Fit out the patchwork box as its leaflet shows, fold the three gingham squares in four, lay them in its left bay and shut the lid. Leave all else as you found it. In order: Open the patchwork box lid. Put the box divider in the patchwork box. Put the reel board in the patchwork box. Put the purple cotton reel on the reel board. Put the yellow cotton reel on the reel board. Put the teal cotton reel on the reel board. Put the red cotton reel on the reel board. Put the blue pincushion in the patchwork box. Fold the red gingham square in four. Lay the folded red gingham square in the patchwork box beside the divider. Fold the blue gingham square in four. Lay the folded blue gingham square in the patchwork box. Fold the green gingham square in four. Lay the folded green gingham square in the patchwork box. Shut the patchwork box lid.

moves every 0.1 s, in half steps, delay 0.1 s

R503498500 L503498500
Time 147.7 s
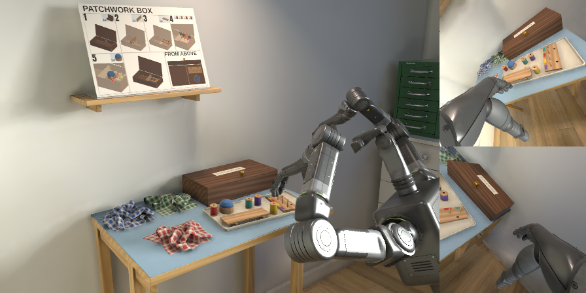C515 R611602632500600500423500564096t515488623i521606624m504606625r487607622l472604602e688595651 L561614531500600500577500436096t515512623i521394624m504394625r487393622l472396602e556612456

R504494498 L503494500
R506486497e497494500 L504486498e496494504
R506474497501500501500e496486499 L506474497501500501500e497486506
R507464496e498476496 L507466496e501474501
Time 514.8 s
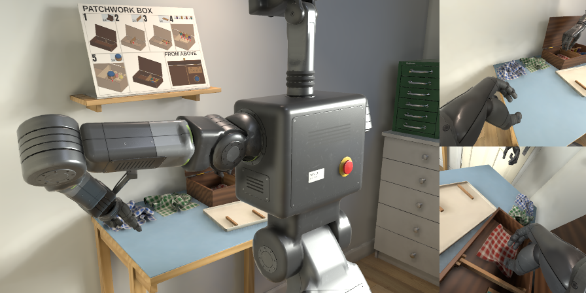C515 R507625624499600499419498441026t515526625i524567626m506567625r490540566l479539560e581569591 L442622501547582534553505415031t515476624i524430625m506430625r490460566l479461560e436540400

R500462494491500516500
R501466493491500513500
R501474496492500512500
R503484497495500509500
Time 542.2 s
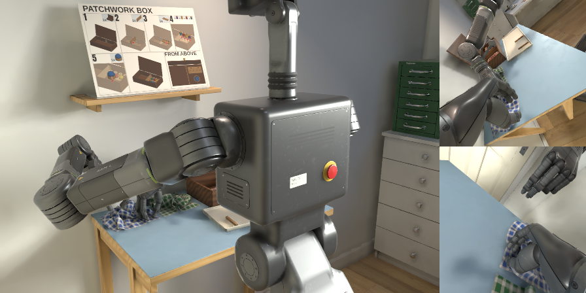C515 R440646566494600496420493440014t514532624i523561625m506561625r490540566l479539560e531581561 L421622535500600500419500441026t515474624i524433626m506432626r490460566l478461560e417582450

R518504487i501502500
R518504487
R518504487t502497501
R518504487i500499500
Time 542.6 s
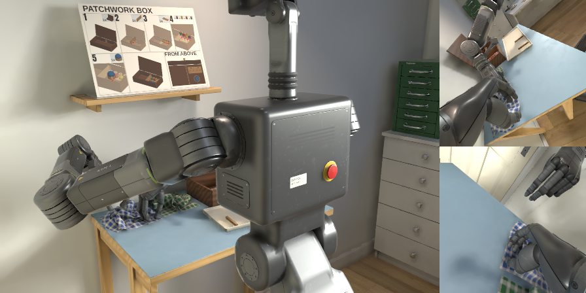C515 R443646563494600496420493440016t513531624i524562625m506561625r490540566l479539560e535582564 L421622534500600500419500441026t515474625i524433626m506432626r490460566l478461560e417582450

R521504487t503498501
R521504487
R521504487t504498501
R519504488
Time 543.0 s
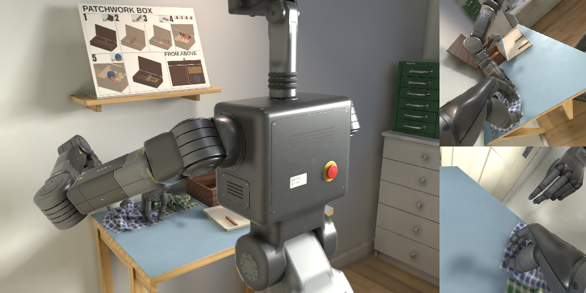C515 R446646561494600496420493440016t514531624i524561625m506561625r490540566l479539560e540583567 L421622534500600500419500441026t515474625i524433626m506432626r490460566l478461560e417582449

R518504490t503498501
R518504490e516500509
R519504488t502498501e516498509
R521504489
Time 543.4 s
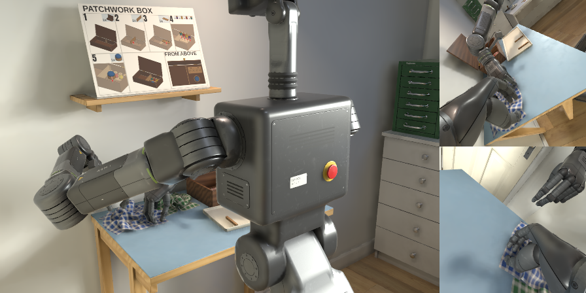C515 R449646559494600496420493440015t516532625i524561625m506561625r490540566l479539560e543583569 L421622534500600500419500441026t515474625i524433626m506432626r490460566l478461560e417582449

R521506492
R521506492t501498501
R522506491
R524504492
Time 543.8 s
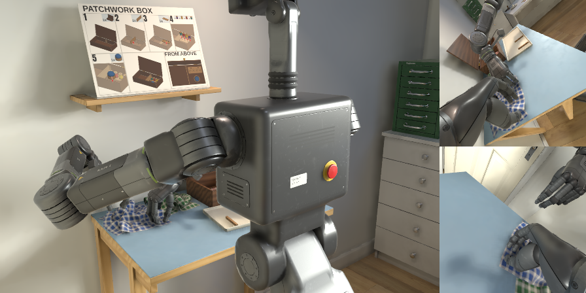C515 R452646558494600496420493440013t516533625i524561625m506561625r490540566l479539560e547583571 L421622534500600500419500441026t515474625i524433626m506432626r490460566l478461560e417582449

R522506494
R521506495t501496500
R515506495
hold
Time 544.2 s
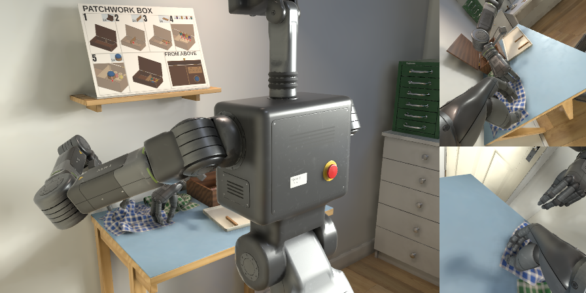C515 R455646557494600496420493440013t516534625i524561625m506561625r490540566l479539560e551583573 L421622534500600500419500441026t515474625i524433626m506432626r490460566l478461560e417582449

hold
R503498500500500500500t500495501
hold
hold
hold
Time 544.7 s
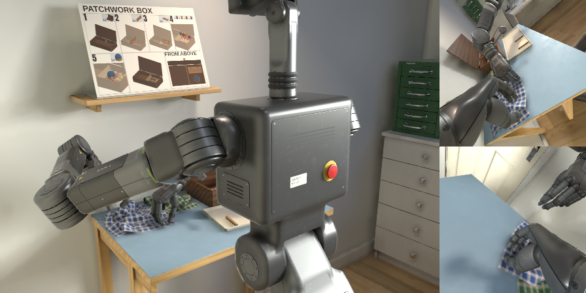C515 R455646556494600496420493440015t516531625i524561625m506561625r490540566l479539560e551583573 L420622534500600500419500441026t515474625i524433626m506432626r490460566l478461560e417582449

hold
R501494499501500499500t500498500
R501490499503502497500t500499500
R501486499503502497500t499501500
R503486500t500499500i500504500m500504500
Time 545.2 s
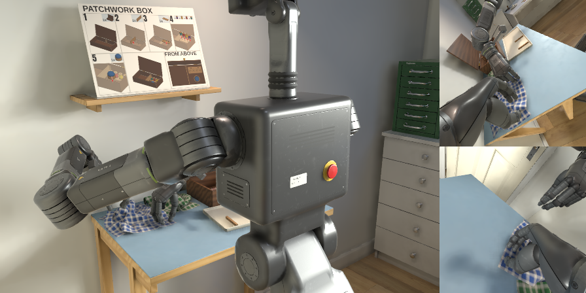C515 R455645556496600497420495440017t515529625i524561625m506561625r490540566l479539560e551582573 L421622535500600500419500441026t515474625i524433626m506432626r490460566l478461560e417582449

R503488500501502499500t500493499i500510500m500509500
R503494503t500491499i500511500m500510500
R503498503500500500500t500493500
R504498501
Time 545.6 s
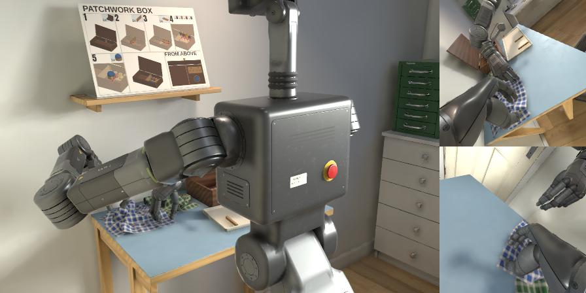C515 R455643557497600498419496442030t515524624i524570625m506569625r490540566l479539560e551581574 L421622534500600500419500441026t515474625i524433626m506432626r490460566l478461560e417582449

R504498501
hold
R503498503
R504496501
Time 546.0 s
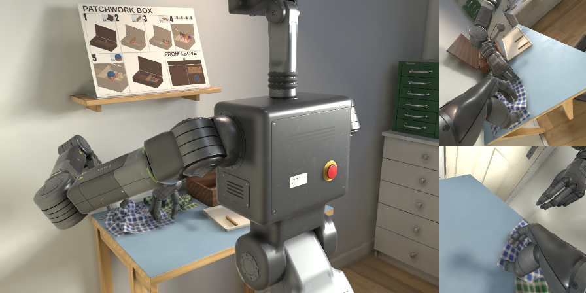C515 R456644557497600498419496441037t515521625i524573625m506572625r490540566l479539560e551581574 L421622534500600500419500441026t515474625i524433626m506432626r490460566l478461560e417582449

R504496501
R503498500
R503500500
R501502499
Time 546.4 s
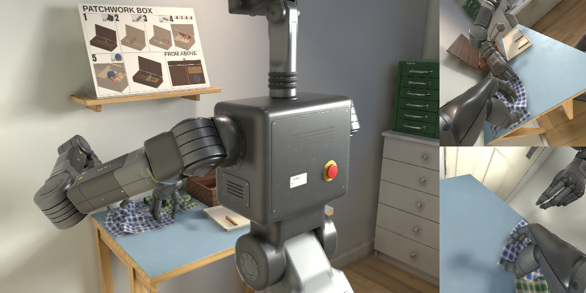C515 R456644558497600498419496441037t515521625i524573625m506572625r490540566l479539560e551581574 L421622534500600500419500441026t515474625i524433626m506432626r490460566l478461560e417582449

R501504499
R501506499
R503506500
R503506500
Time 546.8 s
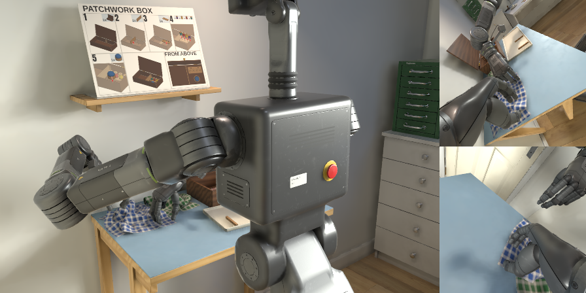C515 R456645558497600498419496441037t515521625i524573625m506572625r490540566l479539560e551582573 L420622534500600500419500441026t515474625i524433626m506432626r490460566l478461560e417582449

R503506500
R503504500
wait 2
R501502499t500502500
Rt500509499i499497500m500497500r500500499l500500499
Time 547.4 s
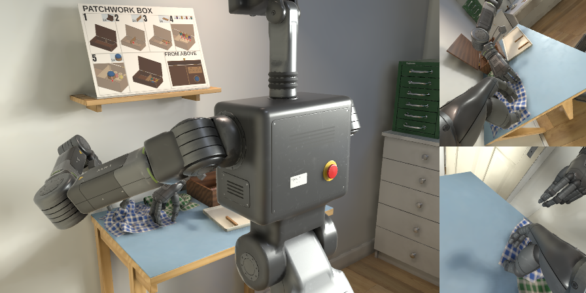C515 R456646558497600498419496441037t515521625i524573625m506572625r490540566l479539560e551582573 L421622534500600500419500441026t515474624i524433626m506432626r490460566l478461560e417582449

R501502499t501515497i499494499m500494498r500500497l501500497
Rt501518496i499492499m500492498
R500500497t501514496i499493499m500493498r500500497l501501497
R500498497i500495499m500495499r500500497l501500497
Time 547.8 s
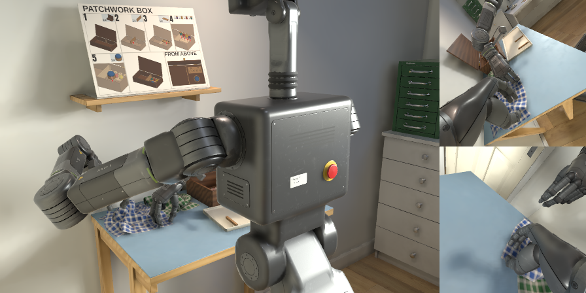C515 R456646558497600498419497441018t516534622i523567624m506567624r490540564l479539557e550583573 L420622534500600500419500441026t515474625i524433626m506432626r490460566l478461560e417582449

Rt499487503i501503501m500504502r500500502l500500502
Rt499486504i501503501m500504502r500500504l500499504
R500498497r500500502l500499502
Ri500500501r500501502l500500502
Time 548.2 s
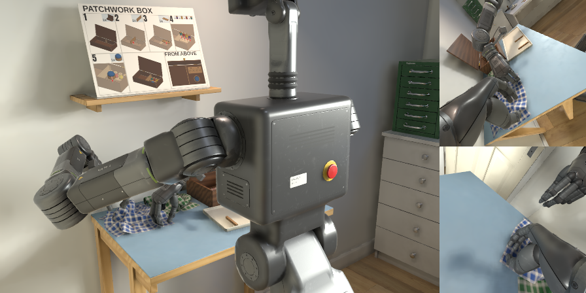C515 R455647557497600498419496441016t516534622i523565624m506565624r490540563l479539557e550583573 L420622534500600500419500441026t515474625i524433626m506432626r490460566l478461560e417582449

R501500499t499496501
Rt500499501i500499500m500498500
R501500499t500502500m500499500
Rt501509498i499496499m500496499r500500497l500501498
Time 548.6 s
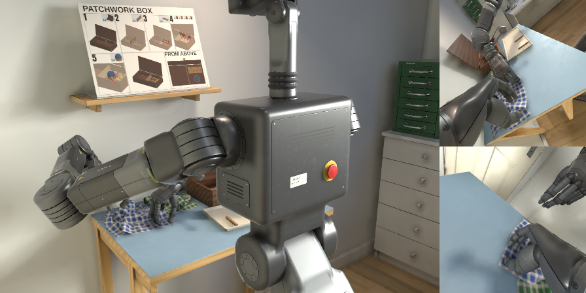C515 R455646557497600498419496441023t515529624i524566626m506567625r490540566l479539560e550582572 L420622534500600500419500441026t515474625i524433626m506432626r490460566l478461560e417582449

R501502499t501516496i499493498m500494498l501500497
Rt501515496i499493498m500493498r500500497l501500497
R501498499r500500497l501500497
Rt499487504i501505502m500504502r500500502l500500502
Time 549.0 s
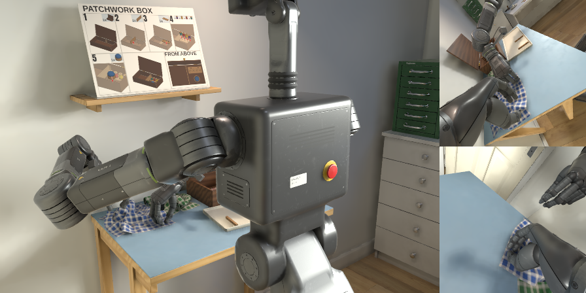C515 R455647557497600498419496441001t516544620i523559623m506560623r490540563l479539557e549583572 L420622535500600500419500441026t515474625i524433626m506432626r490460566l478461560e417582449

Rr500500502l500500502
hold
Rt499492501r500500502l500500502
Rt499493501l500500501
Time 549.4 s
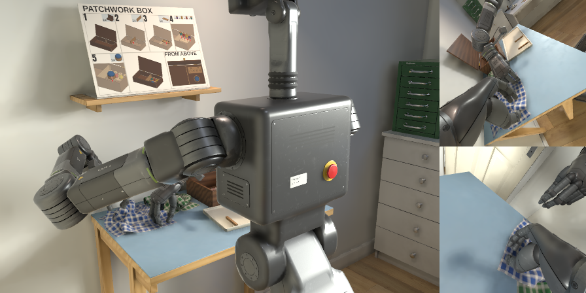C515 R454646557497600498419496441017t515532624i524564625m506564625r490540565l479539558e549583572 L421622534500600500419500441026t515474625i524433626m506432626r490460566l478461560e417582449

hold
Rt500495501
Rt500495501
hold
R503498500
R503494500
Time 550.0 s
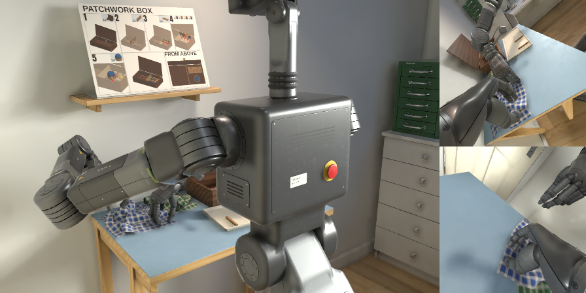C515 R454646557497600498419496441021t515528625i524565626m506564625r490540566l479539559e549582572 L420622534500600500419500441026t515474625i524433626m506432626r490460566l478461560e417582449

R503490500
R503486500t500500499i500501500m500501500
R506486500t500497499i500506500m500506500
R507492504
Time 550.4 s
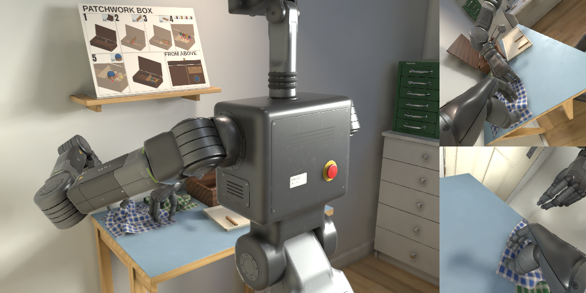C515 R454644557497600498419496441024t515526625i524565626m506565625r490540566l479539559e550582573 L421622535500600500419500441026t515474625i524433626m506432626r490460566l478461560e417582450

R507496507t500498500
R507496507
R507496504
R507496504
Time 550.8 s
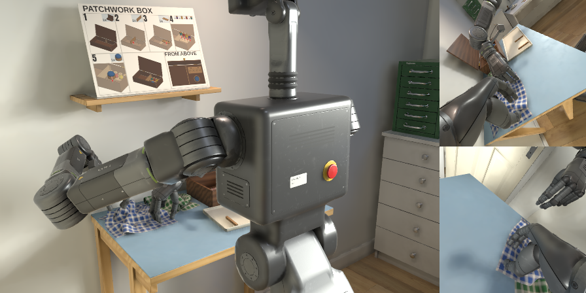C515 R455644558497600498419496441032t515523624i524570626m506570625r490540566l479539559e551581573 L421622534500600500419500441026t515474625i524433626m506432626r490460566l478461560e417582449

R507496504
R509496505
hold
hold
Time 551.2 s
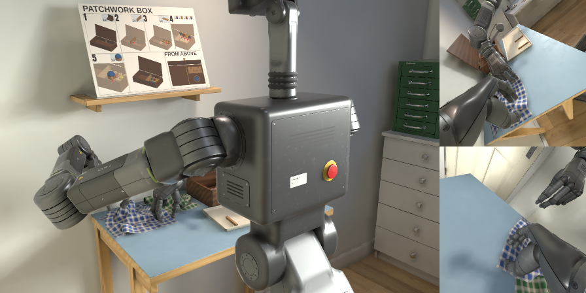C515 R457643559497600498419496441032t515523624i524571626m506570625r490540566l479539559e552581574 L421622534500600500419500441026t515474625i524433626m506432626r490460566l478461560e417582449

hold
R503500500
R503504500
R503506500
R501506499
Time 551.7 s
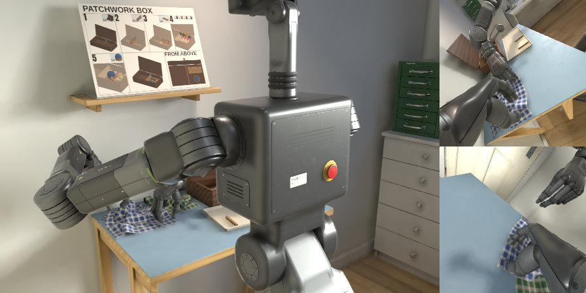C515 R457644559497600498419496441032t515523624i524571626m506570625r490540566l479539559e552582574 L420622534500600500419500441026t515474624i524433626m506432626r490460566l478461560e417582449

R501506499
R503506500
R503504500
hold
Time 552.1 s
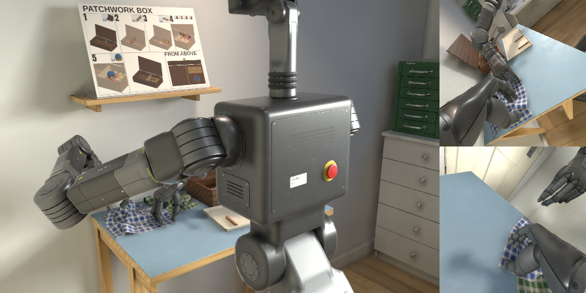C515 R457646559497600498419496441032t515523624i524571626m506570625r490540566l479539559e552583573 L420622534500600500419500441026t515474624i524433626m506432626r490460566l478461560e417582449

hold
Rt500502500i500498500m500499500
Rt501506499i500497499m500498499r500500499
Rt501512498i500494499m500495499r500500497l500500498
Rt501515496i499493498m500493498
Rt500496501i500501501m500501501r500500499l501500500
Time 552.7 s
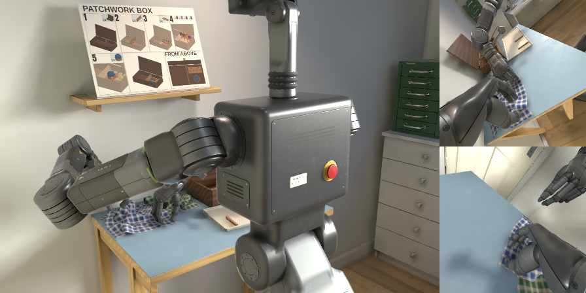C515 R457646559497600498419496441024t515529624i524567625m506568624r490540565l479539559e551583573 L420622534500600500419500441026t515474624i524433626m506432626r490460566l478461560e417582449

Rr500500502l500500502
Rt499492502i501503501m500502501
Rl500500501
R503500500i500499500m500499500
hold
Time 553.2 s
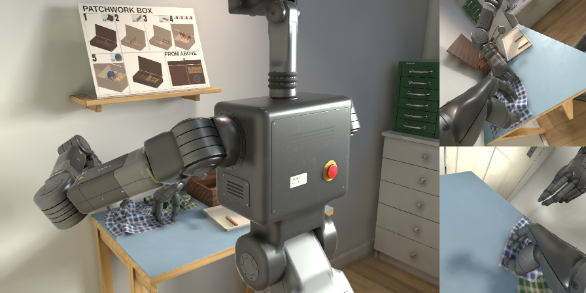C515 R457646559497600498419496441025t515527624i524567625m506567625r490540566l479539560e551583573 L421622534500600500419500441026t515474625i524433626m506432626r490460566l478461560e417582449

hold
Rt500499500i500499500
Rt500506499i500496499m500497499r500500499l500500499
Rt501512497i499493498m500494498r500500497l500500497
Rt501516496i499492498m500492498l501500497
Rm500494498r500500497
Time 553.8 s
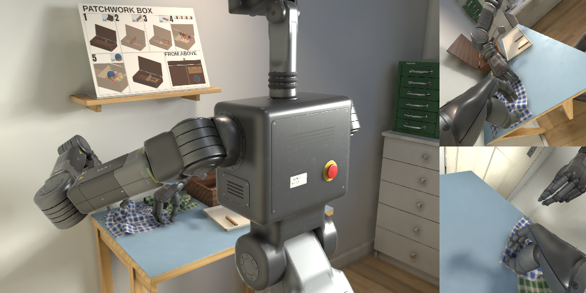C515 R457646559497600498419496441012t516535622i523562624m506563624r491540564l479539558e551583573 L420622534500600500419500441026t515474624i524433626m506432626r490460566l478461560e417582449

Rt499491503i501505502m500503502r500500502l500500502
Rl500500502
Rm500505502
Rt500494501i500502500r499500502l500500501
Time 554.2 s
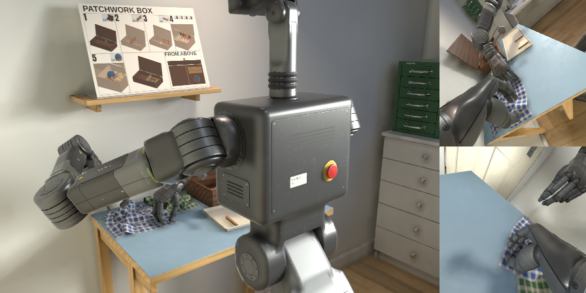C515 R457646559497600498419496441017t515532624i524564626m506564625r491540565l479539559e551583573 L421622534500600500419500441026t515474625i524433626m506432626r490460566l478461560e417582449

Rt500496501
Rt500496501
R503498500
R503496500
R503492500
R501488499
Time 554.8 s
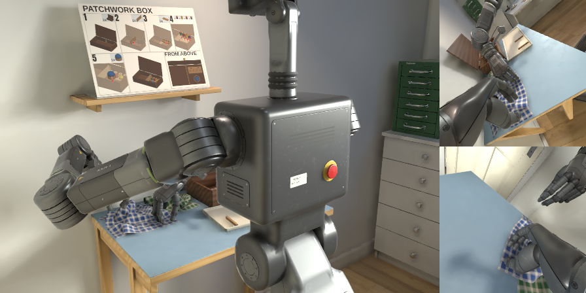C515 R457646559497600498419496441022t515528625i524565625m506565625r490540566l479539559e551583573 L420622534500600500419500441026t515474624i524433626m506432626r490460566l478461560e417582449

R501486499t500500499
R503488500499500501500t500496499i500505500m500506500
R506492503496500504500
R509496503495500509500i500505500
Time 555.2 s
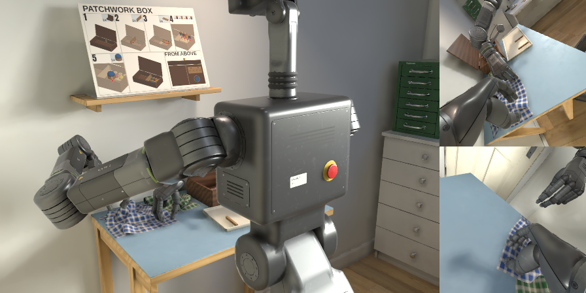C515 R457644559497600498419496441025t515527624i524566625m506566625r490540566l479539559e552582574 L421622534500600500419500441026t515474625i524433626m506432626r490460566l478461560e417582449

R509498503495500509500i500502500
R507498504495500509500
R506496503493500507500
R506498503496500504500
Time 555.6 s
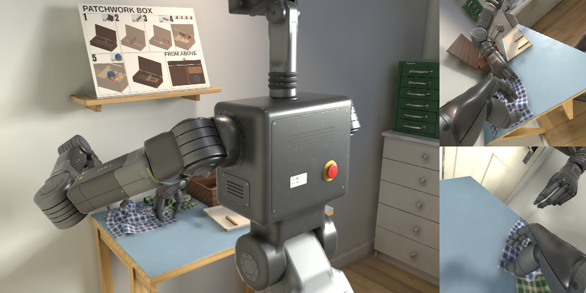C515 R457644560491599494420489442033t515523624i524571625m506571625r490540566l479539559e555584574 L421622535500600500419500441026t515474625i524433626m506432626r490460566l478461560e417582449

R504498501
R503498500
R503500500
R503504500
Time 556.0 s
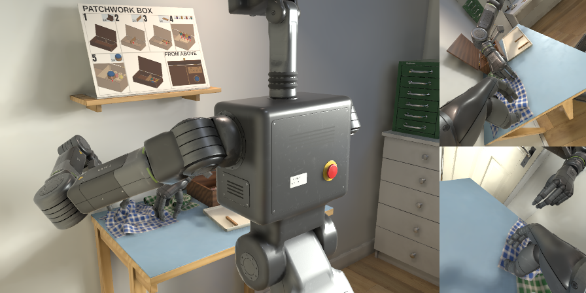C515 R458644560489599492420486442033t515523624i524571625m506571625r490540566l479539560e556585574 L420622534500600500419500441026t515474625i524433626m506432626r490460566l478461560e417582449

R501506499
R501506499
R503506500
hold
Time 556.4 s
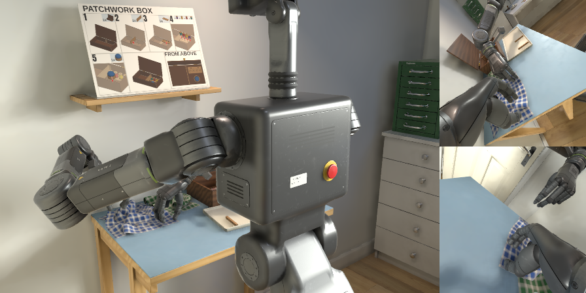C515 R458645560489599492420487442033t515523624i524571625m506571625r490540566l479539560e556586573 L420622534500600500419500441026t515474625i524433626m506432626r490460566l478461560e417582449

hold
R503500497
R500500497t501504500i500497500m500498500r500500499
R500500497t501501501i500498500
R501500499499500501500t501504500i500498500
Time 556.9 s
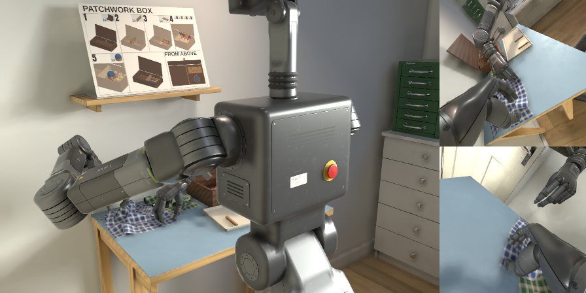C515 R458646560489599492420487442030t515525624i524569625m506570625r490540566l479539559e556586573 L421622534500600500419500441026t515474625i524433626m506432626r490460566l478461560e417582449

R500500497t500500501i500498500m500498500
Rt500504499i500497499m500498499
Rt501510498i499494499m500495499r500501498l500500498
Rt500499500i500501500m500499500r500500501l501500500
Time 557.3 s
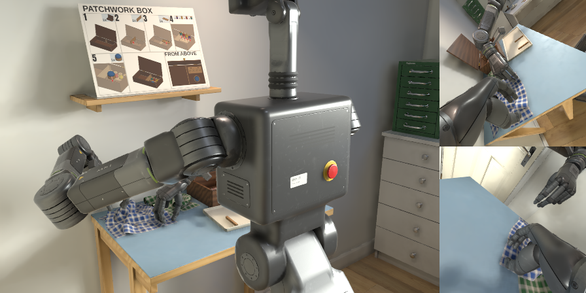C515 R457646559489599492420486442024t515528624i524566625m506567625r490540566l479539559e556586573 L421622534500600500419500441026t515474625i524433626m506432626r490460566l478461560e417582449

Ri500502501m500501501r500500501l500500501
R501498499
Rt499495501
Rt500495501
hold
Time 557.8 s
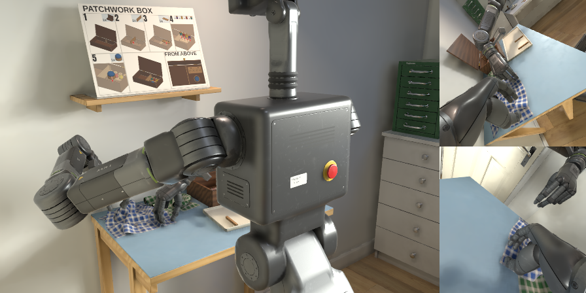C515 R457646559489599491420486442024t515528624i523567626m506567625r490540566l478539560e555587573 L421622534500600500419500441026t515474625i524433626m506432626r490460566l478461560e417582449

R503498500495500509500t500495501
R504496501489500517500t500495501
R506496503487500520500t500496501
R504498501487500520500t499494501i500503500m500503500
